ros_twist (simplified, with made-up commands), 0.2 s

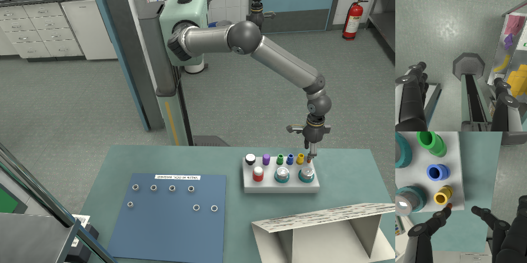R 569 -511 86, 1 -6 -100, -3 100 -6, 39, tips 0 -29 145, 23 102 129, 0 28 147, -23 103 129. L 376 159 236, 0 0 -100, 0 -100 0, 126, tips 0 76 145, 23 -74 147, 0 -74 147, -23 -74 147. Base. Camera 312 -1235 945, -17 68 -71, 99 12 -12

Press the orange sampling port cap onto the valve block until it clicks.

right_twist: {linear: {x: 0.004, y: 0.000, z: 0.058}, angular: {x: 0.00, y: 0.00, z: 0.00}}
right_gripper: {position: 0.042}
right_thumb: {thumb_x: 0.000, thumb_y: -0.007, thumb_z: 0.005}
right_index: {index_x: 0.000, index_y: 0.000, index_z: 0.000}
right_middle: {middle_x: 0.000, middle_y: 0.000, middle_z: 0.000}
right_ring: {ring_x: 0.000, ring_y: 0.000, ring_z: 0.000}
left_twist: {linear: {x: 0.003, y: -0.003, z: -0.001}, angular: {x: 0.00, y: 0.00, z: 0.00}}
left_gripper: {position: 0.126}
left_thumb: {thumb_x: 0.000, thumb_y: 0.000, thumb_z: 0.000}
left_index: {index_x: 0.000, index_y: 0.000, index_z: 0.000}
left_middle: {middle_x: 0.000, middle_y: 0.000, middle_z: 0.000}
left_ring: {ring_x: 0.000, ring_y: 0.000, ring_z: 0.000}
cmd_vel: {linear: {x: 0.000, y: 0.000}, angular: {z: 0.00}}
